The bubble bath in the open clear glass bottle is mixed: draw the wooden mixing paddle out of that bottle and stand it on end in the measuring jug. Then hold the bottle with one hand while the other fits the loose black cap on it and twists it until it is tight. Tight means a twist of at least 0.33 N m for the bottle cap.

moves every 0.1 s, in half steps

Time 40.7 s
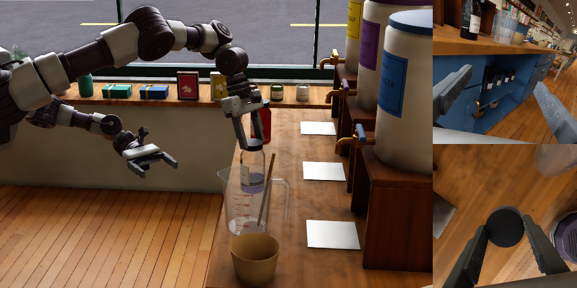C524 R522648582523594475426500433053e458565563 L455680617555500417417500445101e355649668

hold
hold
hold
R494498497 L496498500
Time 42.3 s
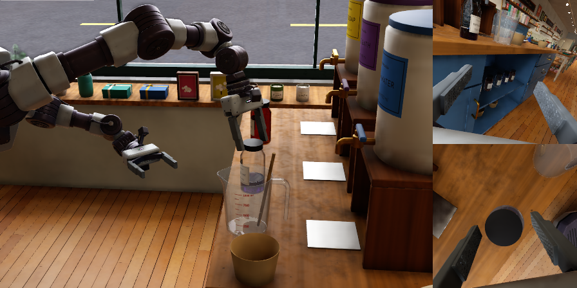C524 R522646581523594475426500433078e458564562 L454680617555500417417500445101e355649668

R488452495500496496500
R481448491502492492500
R470452485504484486500
R464462482503478482500
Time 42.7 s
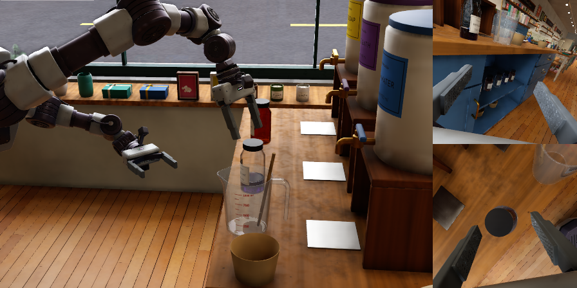C524 R518636579533592479433507426078e457554552 L454680617555500417417500445101e355649668

R458466483503474477500
R456470484505474476500
R457474486506476478500
R461478488503478482500
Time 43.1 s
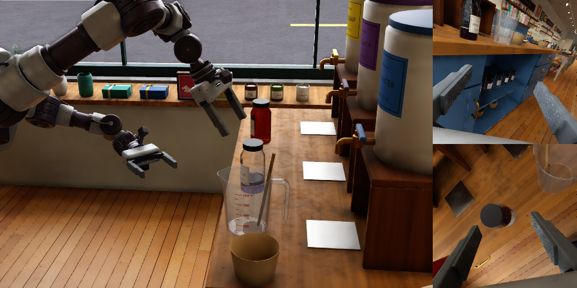C524 R509630576551585490450520416078e456545533 L454680617555500417417500445101e355649668

R470482492502484487500
R481488495501490495500
R490494499501496497500
hold
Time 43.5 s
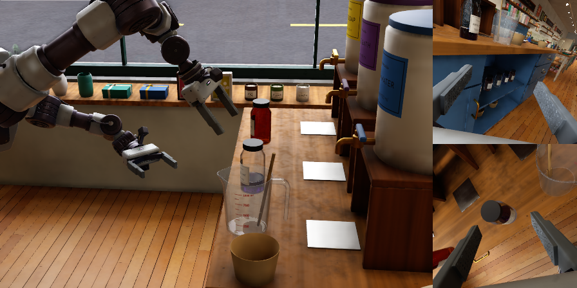C524 R506628575556583494457523413078e455543527 L454680617555500417417500445101e355649668

R497500499
hold
hold
hold
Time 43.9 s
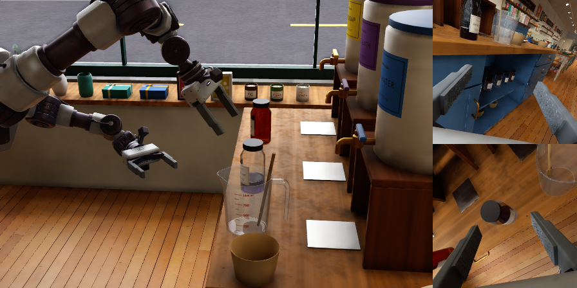C524 R506628575555583494456523413078e455543527 L454680617555500417417500445101e355649668

R497496499
R500496500
hold
hold
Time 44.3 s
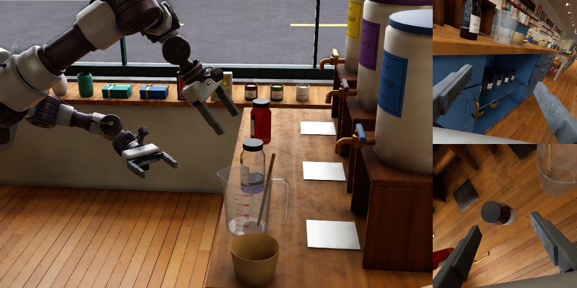C524 R507628575555583494456523413078e455543527 L454680617555500417417500445101e355649668

hold
hold
hold
hold
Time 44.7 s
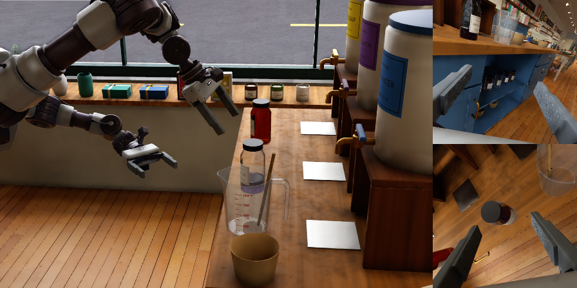C524 R507628575555583494456523413078e455543527 L454680617555500417417500445101e355649668

hold
hold
hold
hold
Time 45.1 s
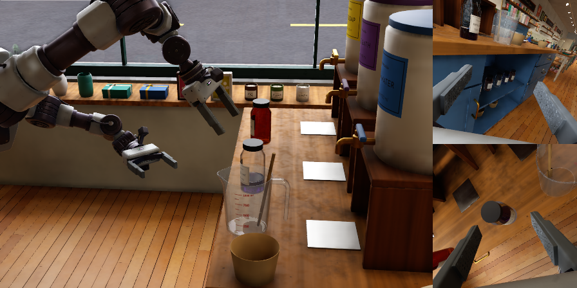C524 R507628575555583494456523413078e455543527 L454680617555500417417500445101e355649668

hold
hold
hold
hold
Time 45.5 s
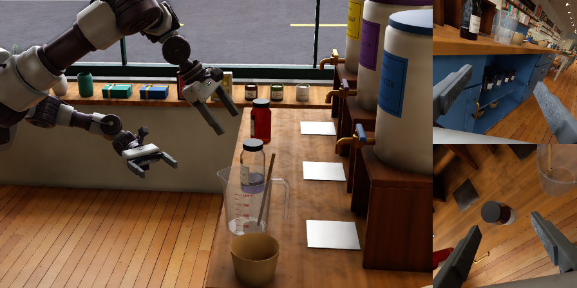C524 R507628575555583494456523413078e455543527 L454680617555500417417500445101e355649668

done
